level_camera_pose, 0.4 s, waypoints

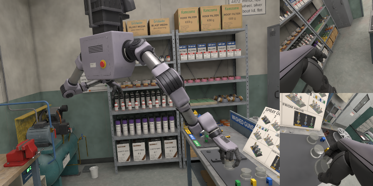R 391 503 1031, 0 100 -1, 69 -1 -72, 38, tips 15 18 125, 23 71 125, 5 71 125, -12 41 58, -27 39 53. L -211 260 1902, 0 100 0, -64 0 -77, 96, tips 15 12 123, 26 -105 124, 5 -106 125, -16 -106 122, -40 -102 103. Base. Camera 583, -1 13 99, 100 8 0
R598626508500600499569499428038t500500500i500500500m500500500r500500500l500500500 L447565726500600500436500423096t500500500i500500500m500500500r500500500l500500500 B500500500

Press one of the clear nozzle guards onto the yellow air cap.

R598617532500600499583500444023t502527493i499487497m500486495r500501498l500501498 B501501500
